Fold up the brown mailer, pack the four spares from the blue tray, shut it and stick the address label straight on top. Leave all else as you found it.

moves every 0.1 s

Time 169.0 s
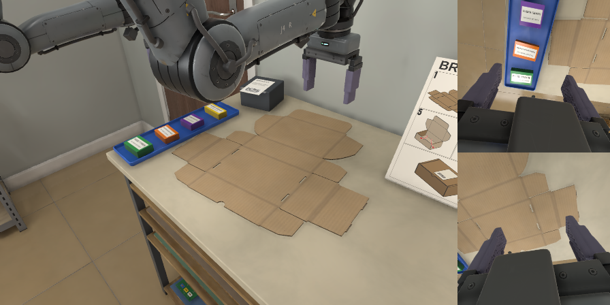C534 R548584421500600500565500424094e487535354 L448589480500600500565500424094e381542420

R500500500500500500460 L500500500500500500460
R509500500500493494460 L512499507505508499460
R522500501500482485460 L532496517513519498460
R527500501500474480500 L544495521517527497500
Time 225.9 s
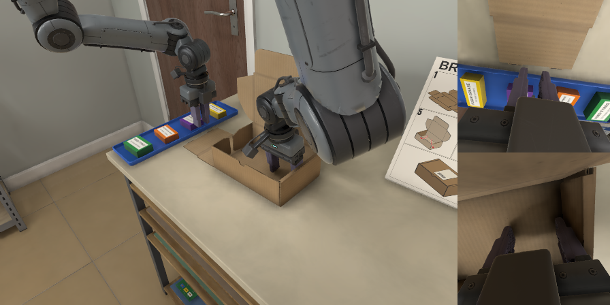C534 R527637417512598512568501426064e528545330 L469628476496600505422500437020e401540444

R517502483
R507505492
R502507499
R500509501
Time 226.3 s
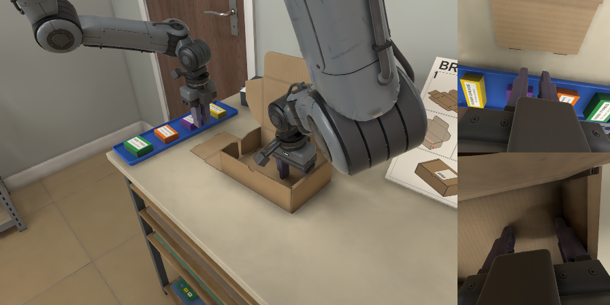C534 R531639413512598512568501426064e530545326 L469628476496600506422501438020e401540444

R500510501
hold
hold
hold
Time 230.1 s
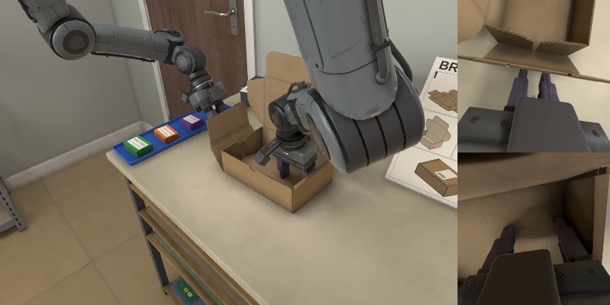C534 R531639413513599512568500426065e530545327 L489623452539582458426500432020e408543438

L519493480
L518496480500500500540
L509497489497495502540
L496497503494489505540
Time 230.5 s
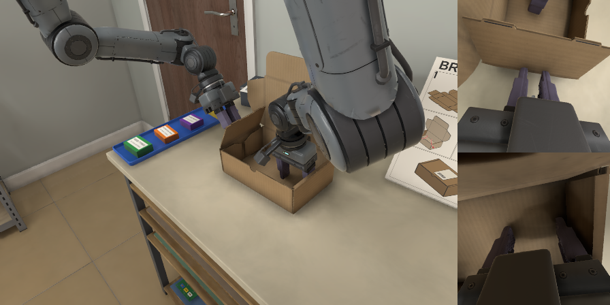C534 R531639413512599512568500426065e530545327 L496620445539582458428498430020e411545434

L485498515489482509540e494495512
L479499521484475512540e489490525
L479501521481472514540e489486530
L483504516479472515531e493486528
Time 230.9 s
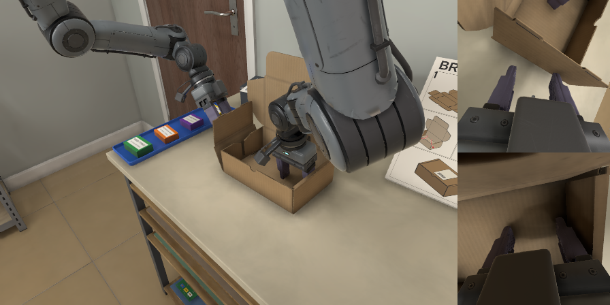C534 R531639413512599512568500426065e530545327 L489620453540579454458471414059e407541442

Re503499503 L487505512478471515500e497486525
L488505511478471515500e499486522
L488506512479472514500e502488517
L489506512479472514500e506493511
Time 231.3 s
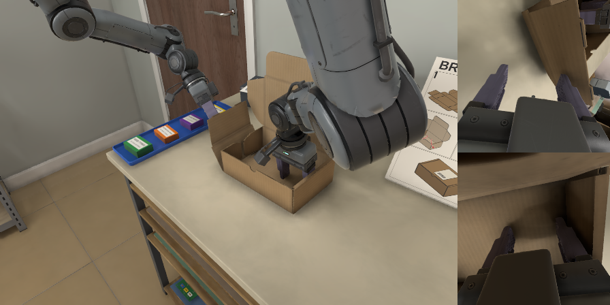C534 R531639413512599512568500426065e531545327 L484622458544573447506439421076e407536452

L489505512479472515500e509496506
L490505511479473515500e511497505
L493504507486482510500e508498503
L497502502495493503500
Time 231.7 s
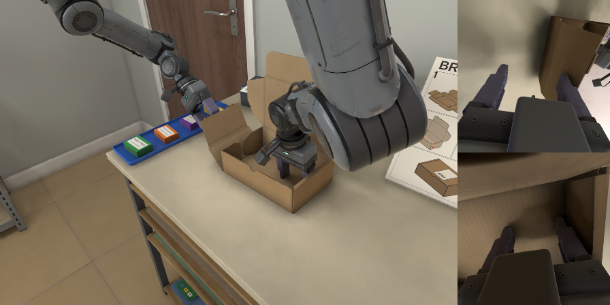C534 R531639413512599512568500426065e531545327 L480624462550567445543426448076e411534454

L499500500
hold
hold
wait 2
L499501500
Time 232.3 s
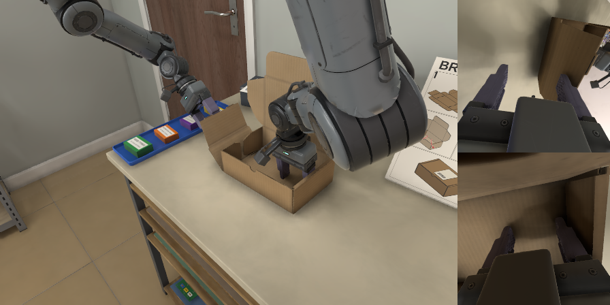C534 R531639413512599512568500426065e531545327 L480624463551567446545426451076e410534454

hold
hold
L511496494497500498500
L523493487495500496500
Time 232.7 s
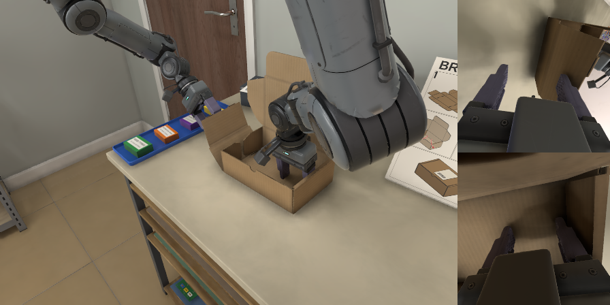C534 R531639413512599512568500426065e531545327 L483623461552564444543423453076e412534454

L530492477496500496500
L530492470497500497500
L529494468
L526496472500500500491
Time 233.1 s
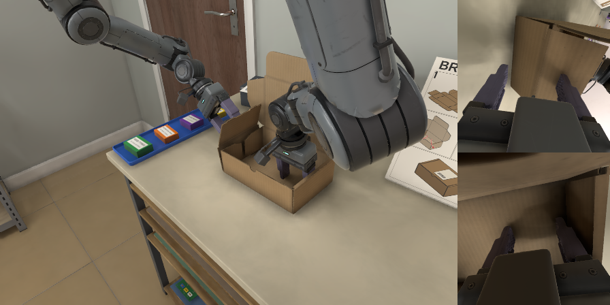C534 R531639413512599512568500426065e531545327 L495620450554560441541420456076e415538448

L522498476502500501500
L518500480504500504484
L514503485509501509500
L510506490516500514480
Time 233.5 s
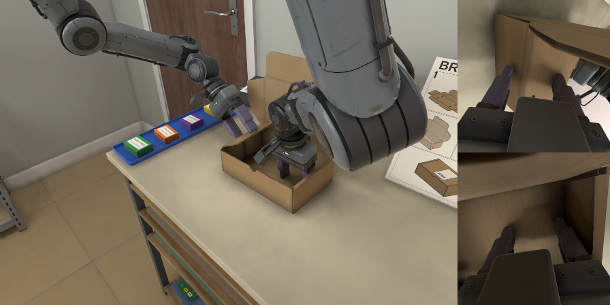C534 R531639413512599512568500426065e531545327 L503620441548571448548430447057e415542441

L505510495525497518500
L504511497530494517495
L503513500531493511500
L504515501529494505500
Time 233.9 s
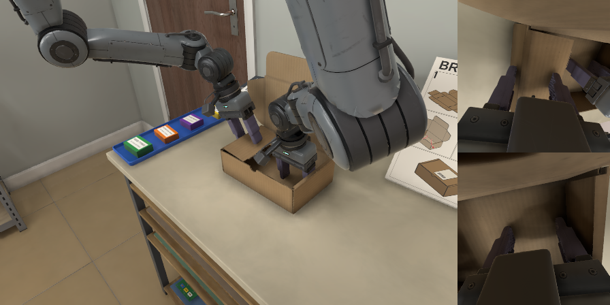C534 R531639413512599512568500426065e531545327 L505624441533594489564470429052e408545433

L502517501527495500500e481498505
L501515501525496495500e485493516
L500515501524497493500e495493516
R499508499 L499515502524498494497
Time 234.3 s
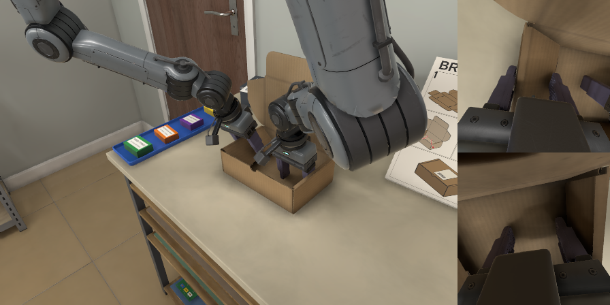C534 R531639413512599512568500426064e531545327 L506630441538589527567493426052e402543437

R500505499 L499513504524499497500
R500503500 L496511506523501504500
R501500500 L493510509521501512490
L492506510514500512490
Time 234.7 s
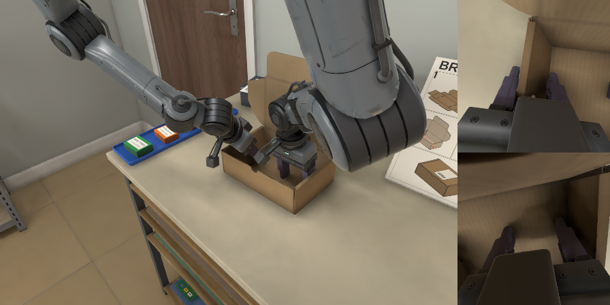C534 R531639413512599512568500426064e531545327 L504633443532579553566521428044e414543437

R501500500 L492501510506500506490
L492500510503500503490
L493502508503500503490
L498502504502500502490
